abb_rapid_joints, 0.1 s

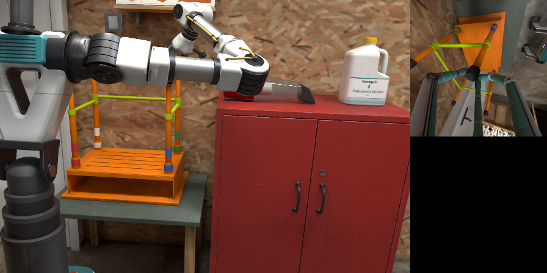R joints 65 78 -25 127 106 -83 -96, 549 -275 987, 33 47 -82, -82 57 -1, 16, tips 0 -37 201, 3 0 197, -3 0 196. Torso joints 205. Base. Camera -821 -520 1154, 96 6 -28, 7 -100 3
MoveAbsJ [64.8,77.7,-24.5,127.5,106.3,-83.4,-96.1], vmax, fine, tool0;
g_MoveTo 16.0;
Set_thumb [0.0,-37.3,201.4];
Set_index [3.1,0.2,196.6];
Set_middle [-2.7,-0.4,196.1];
Set_torso [205.5];
Set_base [0.0,0.0,0.0];

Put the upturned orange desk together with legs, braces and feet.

MoveAbsJ [63.3,78.6,-24.7,127.9,106.0,-81.8,-96.7], vmax, fine, tool0;
g_MoveTo 21.1;
Set_thumb [0.0,-14.7,196.2];
Set_index [-8.4,-14.4,188.9];
Set_middle [9.1,-17.3,187.5];
Set_base [0.0,-0.1,0.0];
